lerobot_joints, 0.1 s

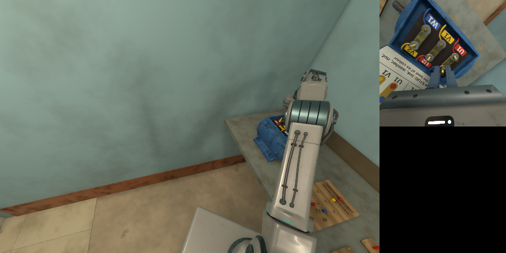R joints -2 56 -22 48 19 78 170, 736 -83 206, 0 0 -100, 10 100 0, 13. Torso joints 545. Base. Camera -3 181 748, 64 26 -73, 38 -92 0
{"j1.pos": -1.6, "j2.pos": 56.4, "j3.pos": -22.0, "j4.pos": 48.4, "j5.pos": 18.8, "j6.pos": 78.2, "j7.pos": 170.4, "grip.pos": 11, "t1.pos": 544.6, "forward.pos": 0.0, "left.pos": 0.0, "turn_left.pos": 0.0}

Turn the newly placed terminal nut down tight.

{"j1.pos": -1.9, "j2.pos": 56.1, "j3.pos": -22.2, "j4.pos": 49.3, "j5.pos": 18.5, "j6.pos": 77.4, "j7.pos": 170.3, "grip.pos": 20, "t1.pos": 544.5, "forward.pos": 0.1, "left.pos": 0.0, "turn_left.pos": 0.0}
